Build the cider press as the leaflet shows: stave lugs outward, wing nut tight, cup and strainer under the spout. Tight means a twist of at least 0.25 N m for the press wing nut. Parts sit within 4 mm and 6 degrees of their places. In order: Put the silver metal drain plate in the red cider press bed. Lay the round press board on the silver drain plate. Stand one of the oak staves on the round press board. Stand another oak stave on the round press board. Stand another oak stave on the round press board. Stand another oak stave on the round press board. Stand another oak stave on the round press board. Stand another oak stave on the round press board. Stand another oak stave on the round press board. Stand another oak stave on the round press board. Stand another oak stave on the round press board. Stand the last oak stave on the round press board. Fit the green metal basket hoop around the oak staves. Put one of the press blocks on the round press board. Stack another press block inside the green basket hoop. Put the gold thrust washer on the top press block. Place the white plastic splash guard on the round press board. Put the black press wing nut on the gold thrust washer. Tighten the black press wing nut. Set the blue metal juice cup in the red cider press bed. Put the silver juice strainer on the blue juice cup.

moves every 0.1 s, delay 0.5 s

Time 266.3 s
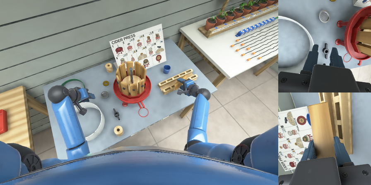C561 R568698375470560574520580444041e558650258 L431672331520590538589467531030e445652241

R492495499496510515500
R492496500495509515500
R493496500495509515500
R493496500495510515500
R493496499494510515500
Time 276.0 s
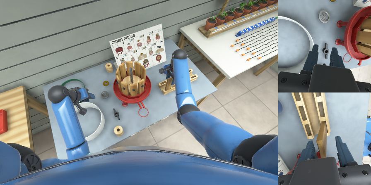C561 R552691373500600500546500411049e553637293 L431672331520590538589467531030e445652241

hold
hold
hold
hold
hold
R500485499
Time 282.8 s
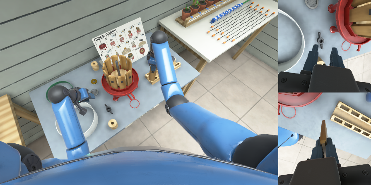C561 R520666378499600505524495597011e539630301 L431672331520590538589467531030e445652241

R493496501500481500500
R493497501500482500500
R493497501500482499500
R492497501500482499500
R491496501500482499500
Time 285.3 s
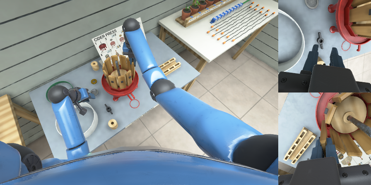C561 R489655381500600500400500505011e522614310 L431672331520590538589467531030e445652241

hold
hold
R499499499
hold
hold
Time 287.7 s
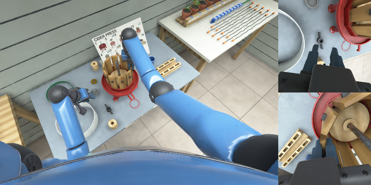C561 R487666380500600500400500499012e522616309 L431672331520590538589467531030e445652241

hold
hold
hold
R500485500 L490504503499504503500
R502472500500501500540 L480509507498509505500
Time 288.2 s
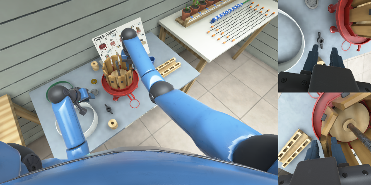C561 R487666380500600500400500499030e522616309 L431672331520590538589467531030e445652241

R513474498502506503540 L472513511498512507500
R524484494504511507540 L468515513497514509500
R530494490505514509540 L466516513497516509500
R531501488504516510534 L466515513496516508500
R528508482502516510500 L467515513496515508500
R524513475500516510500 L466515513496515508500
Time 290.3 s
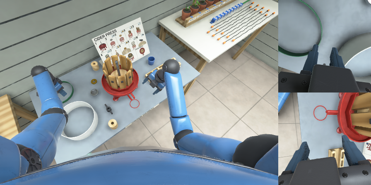C561 R514673349465593511430466563076e548648269 L369702355501600500579499439030e412629289

R500505500e500505500 L500505501e500505500
R500513500e500514500 L500514501e500513500
R500520500e500520500 L500520500e500520500
R500521500e500521500 L500520500e500521500
R500516500e500518500 L500516500e500518500
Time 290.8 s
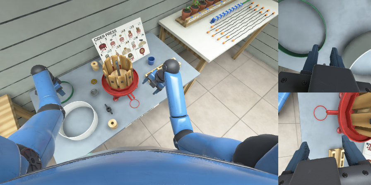C561 R514672349465593511430466563076e548648270 L368702356500600500578500438030e412629290

R500508500e500510500 L500508500e500511500
hold
R500500499
hold
hold
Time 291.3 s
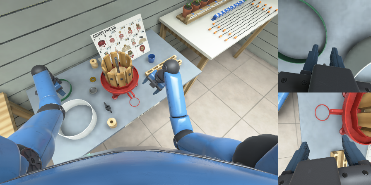C561 R514673349465593511430467563076e548648269 L368702356500600500578500438030e412629290

L501512497
L502524495500500499500
L502528496
L501525499501500500500
L501516500
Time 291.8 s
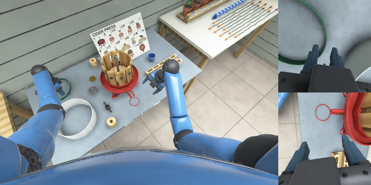C561 R514672349465593511430466563076e548648270 L368702356500600500578500438030e412629290

hold
hold
L500500499500500500470
L500500499
hold
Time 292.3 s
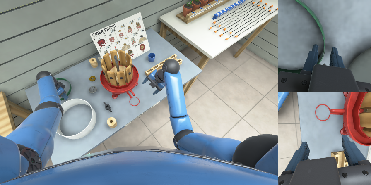C561 R514673349465593511430466563076e548648269 L369714354501600500578500438030e410626292

hold
hold
hold
hold
hold
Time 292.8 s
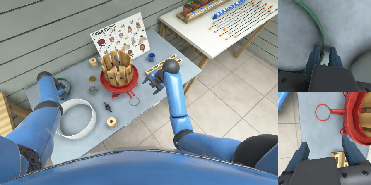C561 R514673349465593511430466563076e548648269 L369714354500600500578500438010e410626292

L502486501500500500500
L506471503500498500500
L515461511502494501500
L526459517504491501500
L533461521504489500500
L536463523504488500500
L537465524504488500500
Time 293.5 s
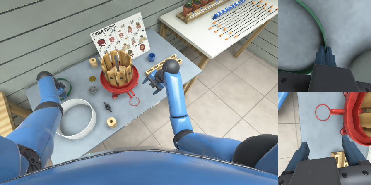C561 R514673348465593511430467563076e548648269 L370711354501600500579499438004e412629290

L536465524505488500500
L536465523505488499500
L537465523505487499500
L537465523504487499500
L537465523504488499500
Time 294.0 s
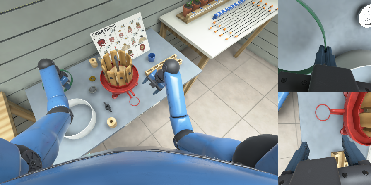C561 R514673349465593511430467563076e548648269 L383692363500600505588502453004e420633289

L536465523504488499500
L536465522504488499500
L537466521504488498500
L538466521504488498500
L538466521503488498500
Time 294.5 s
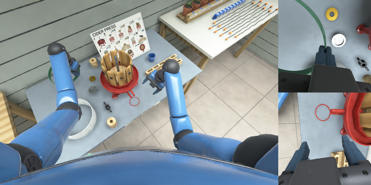C561 R514673349465593511430467563076e548648269 L403674376500599512597503476004e428632294

L538466521503489498500
L539467519502489498500
L540467518502488498500
L541467517501488498500
L542469515500488498500
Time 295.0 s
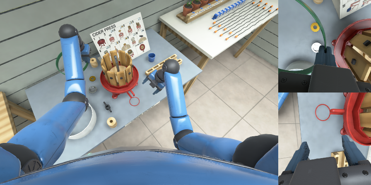C561 R514673349465593511430467563076e548648269 L426654389501598520600499503004e437624305

L545472512498489497500
L547476508496489497500
L549487501494488498500
L550500494492487499500
L546516488490488500500
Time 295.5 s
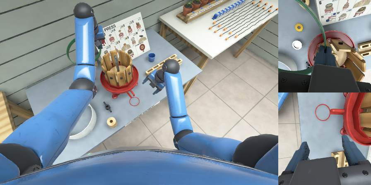C561 R514673348465593511430467563076e548648269 L445638398501597522597494524004e445615313

L539527484490489500500
L527530484492492501500
L517525487494495501500
L508514493
L502504497
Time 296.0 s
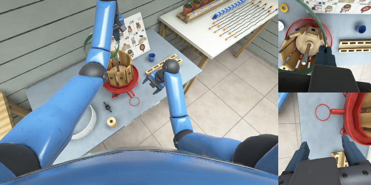C561 R514673348465593511430467563076e548648269 L474631401501599512587493549004e461600320

hold
L499498499499500501500
hold
hold
hold
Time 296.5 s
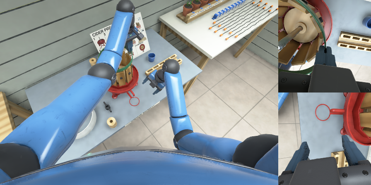C561 R514673348465593511430467563076e548648269 L485643395501600501581499559004e465602318

hold
hold
L500498498
hold
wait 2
L500504499499500502500
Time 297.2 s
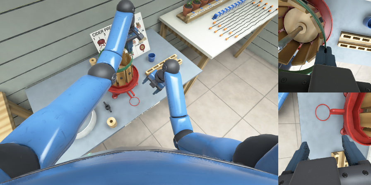C561 R514673349465593511430467563076e548648269 L485643395501600500581499559004e465602319

L499510499
L499512500
L499511500
L500506499
L500501499
hold
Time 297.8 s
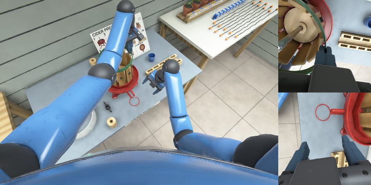C561 R514673349465593511430466563076e548648269 L485645394500600500581500559004e466602318

hold
L500499499500500500510
hold
hold
hold
hold
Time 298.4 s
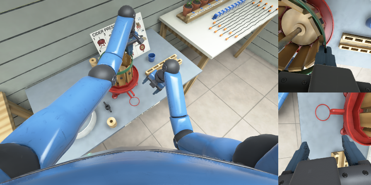C561 R514673349465593511430466563076e548648269 L485649395499600500581500559004e465603318

hold
hold
hold
hold
R489503491497502501500 L493490501501501499500
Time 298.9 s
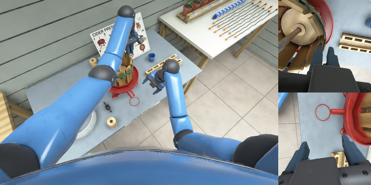C561 R514673349465593511430466563076e548648269 L485649395500600500581500559014e465603318

R476507481493505502500 L483481503502504499540
R465511473490506503500 L467484505504509498540
R459512469489507504500 L453492506505512497540
R457513468488508503500 L446497508506513497540
R456514467487508503500 L446497509507514498540
R457513467487507503500 L447499507507515499534
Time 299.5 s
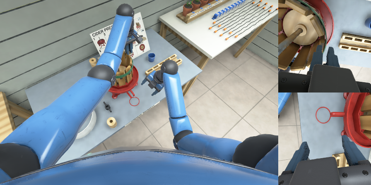C561 R509674345464593507432469567076e547648268 L481645395500600502582499557014e463604318

R458513467487507503500 L448502505507515499500
R457513467487507503500 L449508502508516499500
R458512468488507503500 L450514498508516499500
R464510472489506502500 L452520495508516499500
R472508478491505501500 L454524492509517500500
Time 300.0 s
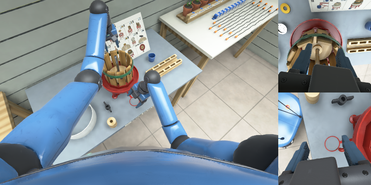C561 R486682327459591492444483581076e544649263 L454643399507599512594490533071e448610316

R484504488 L457528489509517500500
R495501497499501501500 L460530488509516500500
L462532487509516501500
L463534485509516502500
L464536484509515502500
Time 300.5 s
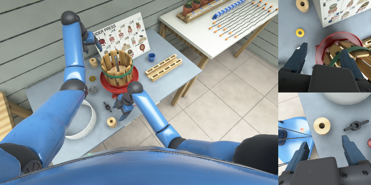C561 R466688311455586478455499589076e540649261 L427651398514596525599485501076e433619309

L466537484509515502500
L467538483510515502500
L469537483510514502500
L474532484508512502500
L480525488506509503500
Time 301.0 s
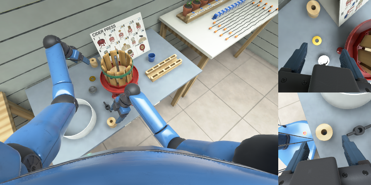C561 R464688310454586477456500590076e540649261 L408668391521592534595488472076e424627299

L489514493504505502500
hold
hold
hold
hold
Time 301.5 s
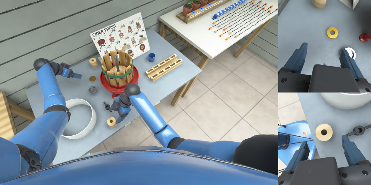C561 R464688310454586477456500590076e540649261 L391688382528586543584499446076e415631289

hold
L500500500
L500500501
hold
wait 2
R496507497
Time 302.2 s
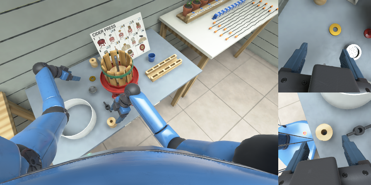C561 R464688310454586477456500590076e540649261 L390689382528585543583500445076e415632289

R491516495
R487524493
R484527492
R486525492
R490519495500500500500
R495510497
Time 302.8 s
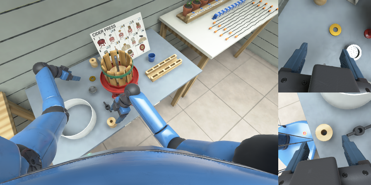C561 R463691310454586477456500590076e539649261 L390689382528585543583500445076e415631289

hold
hold
R500500500500500500460
R500500500500500500460
R500500500500500500460
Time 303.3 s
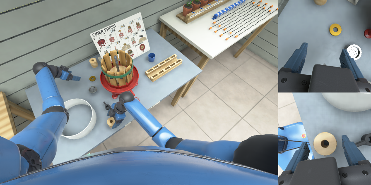C561 R456703306454586477456500590076e537649261 L390689382528585543583500445076e415631289

hold
R500499500500500500460
R500499500500500500490
R500499500500500500490
R500500500500500500490
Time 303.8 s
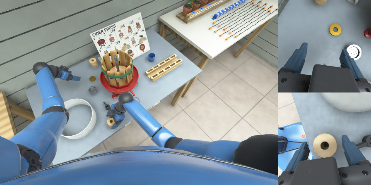C561 R456703306454586477456500590062e537649261 L390689382528585543583500445076e415631289

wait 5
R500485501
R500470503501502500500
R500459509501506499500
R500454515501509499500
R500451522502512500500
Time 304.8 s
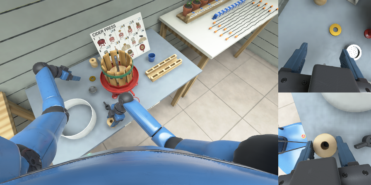C561 R456703306454586477456500590052e537649261 L390689382528585543583500445076e415631289

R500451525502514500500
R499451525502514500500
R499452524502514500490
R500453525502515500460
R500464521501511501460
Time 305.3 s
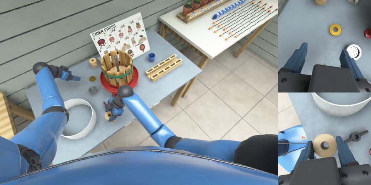C561 R456682313452587486468498595052e536648263 L390689382528585543583500445076e415631289

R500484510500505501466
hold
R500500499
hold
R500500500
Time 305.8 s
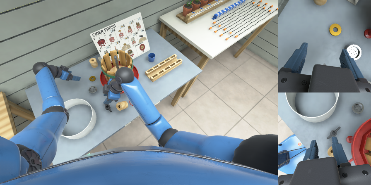C561 R456657326450587501493495600019e530644271 L390689382528585543583500445076e415631289

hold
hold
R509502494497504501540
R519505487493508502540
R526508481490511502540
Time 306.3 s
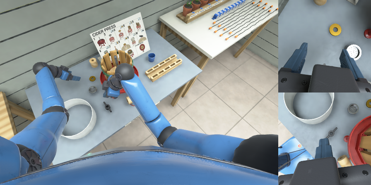C561 R456656327450586502494495600000e530644272 L390689382528585543583500445076e415631289

R529510479489513502540
R530510478488514503540
R531510478488514503534
R531510479488513502500
R530510479487513502500
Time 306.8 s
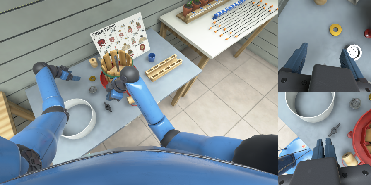C561 R463658322448585499505504600022e536647266 L390689382529585543583500445076e415631289

R530510478487513502500
R530510478488512501500
R526509481489510501500
R520507485491508501500
R511504492495505500500
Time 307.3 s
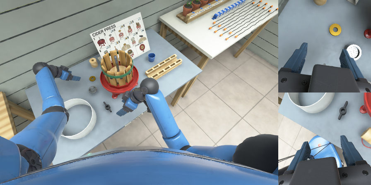C561 R480664310443582494530527591070e549651251 L390689382529585543583500445076e415631289

R504501497
R500500500500500500500
hold
R500500500
B505498500
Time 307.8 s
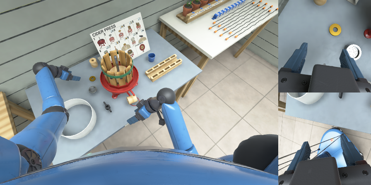C561 R492668301440579490544543579070e555651238 L390689382528585543583500445076e415631289

B512494500
B520490500
B526487500
B531485500
B532484500
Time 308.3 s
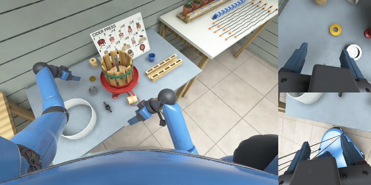C561 R492668301440579490544543579070e556651239 L390689382529585544583500445076e415631290

B529485500
B524488500
B518491500
B510495500
hold
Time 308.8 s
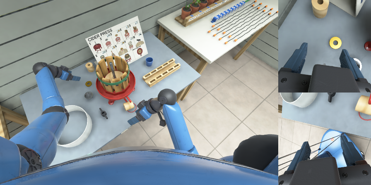C561 R492668301440579490544543579070e555651237 L390689382528586543583500445076e415631288

hold
hold
hold
hold
hold
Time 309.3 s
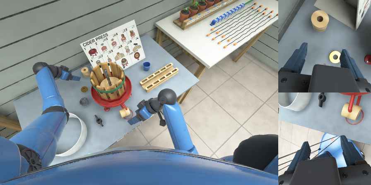C561 R492668301440579490544543579070e555651237 L389690382528586543583500445076e415631288

R501503503496504500500
R501506505492508501500
R500508507489511501500
R501510509487512501500
R502511510486512501500
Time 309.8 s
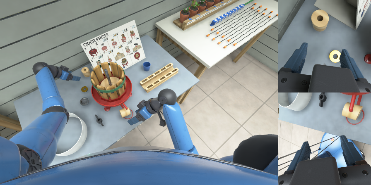C561 R492668301440579490544543579070e555651238 L390689382528586543583500445076e415631289

R502511510485513501500
R501510509486513500500
R501510508486512500500
R501510509486512500500
R501510510485512500500
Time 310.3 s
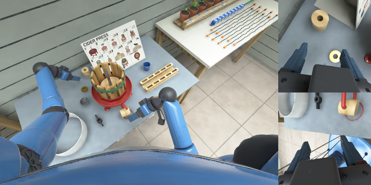C561 R493673305436576486557559558070e554652241 L390689382528585543583500445076e415631289

R502510509485511500500
R502510509485511500500
R502510510485511499500
R501510509485511499500
R501510509485511499500
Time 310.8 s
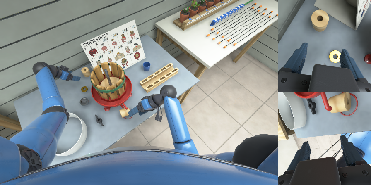C561 R493678310432571482566570528070e553652244 L390689382528585543583500445076e415631289

R502510509485511498500
R502510510485511498500
R501510509485510499500
R501510509484510499500
R502510509484510498500
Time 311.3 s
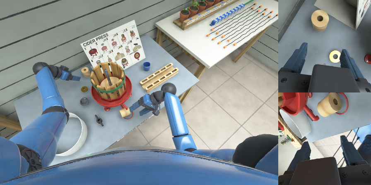C561 R494684315428565476569572492070e551651251 L390689382528585543583500445076e415631289

R502510510484510498500
R502510510484509498500
R501510510484509497500
R501510509484509497500
R502510509484509497500
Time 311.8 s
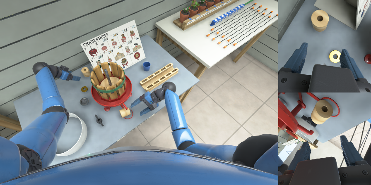C561 R495690321425559471565561455070e551650259 L390689382528585543583500445076e415631289

R502510510484509497500
R502510509484508497500
R502510509484508497500
R501510510484508497500
R501509510484507497500
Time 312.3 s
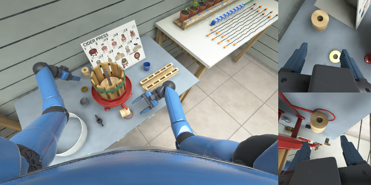C561 R495696326422553467557540428070e550648268 L390689382528585543583500445076e415631289

R501508508485506497500
R501507506488505497500
R501504504494503498500
hold
hold
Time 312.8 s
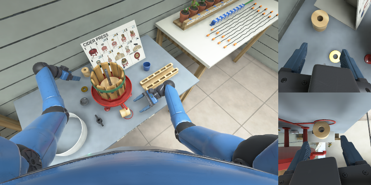C561 R496702332419546463547511412070e550644280 L390689382528585543583500445076e415631289

R500499499500500500500
R499500499
R492504497
R484509494500499500500
R476513489
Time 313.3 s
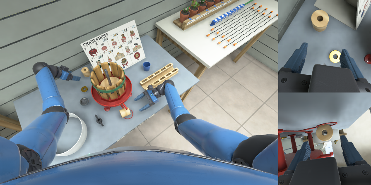C561 R496704333419544462542500409070e550642285 L390689382528585543583500445076e415631289

R471515487
R474513487
R481509491
R491506495
R498502499500500501500
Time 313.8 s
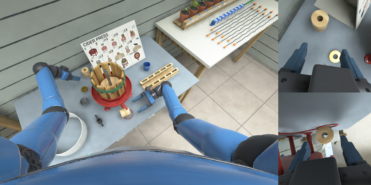C561 R490707331419544461543500410070e547642285 L390689382528585543583500445076e415631289

R500500500
R500499500500500500460
R500499500500500500460
R500500499500500500460
R500500500500500500460
